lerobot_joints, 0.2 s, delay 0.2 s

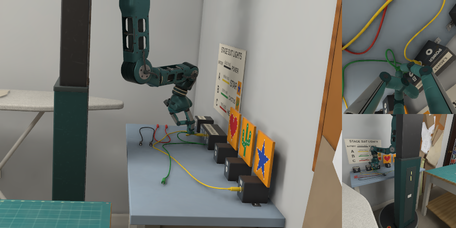R joints -34 -2 97 12 -110 40, 336 159 51, 36 -2 -93, 93 -6 36, 19, tips 0 29 105, 11 6 150, -10 6 150. Torso joints 812. Base. Camera -56 -1554 491, 18 96 -21, 98 -17 7
{"j1.pos": -33.8, "j2.pos": -1.9, "j3.pos": 96.9, "j4.pos": 12.0, "j5.pos": -109.9, "j6.pos": 40.0, "grip.pos": 13, "thumb_x.pos": 0.0, "thumb_y.pos": 28.8, "thumb_z.pos": 104.5, "index_x.pos": 10.7, "index_y.pos": 6.2, "index_z.pos": 149.9, "middle_x.pos": -10.0, "middle_y.pos": 5.8, "middle_z.pos": 150.1, "t1.pos": 812.2, "forward.pos": 0.0, "left.pos": 0.0, "turn_left.pos": 0.0}

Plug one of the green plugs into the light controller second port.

{"j1.pos": -33.1, "j2.pos": -0.4, "j3.pos": 94.6, "j4.pos": 11.6, "j5.pos": -109.4, "j6.pos": 38.5, "grip.pos": 2, "thumb_x.pos": 0.0, "thumb_y.pos": 28.7, "thumb_z.pos": 104.6, "index_x.pos": -4.4, "index_y.pos": -2.9, "index_z.pos": 139.0, "middle_x.pos": 5.8, "middle_y.pos": -3.1, "middle_z.pos": 139.1, "t1.pos": 812.3, "forward.pos": 0.1, "left.pos": 0.0, "turn_left.pos": 0.0}
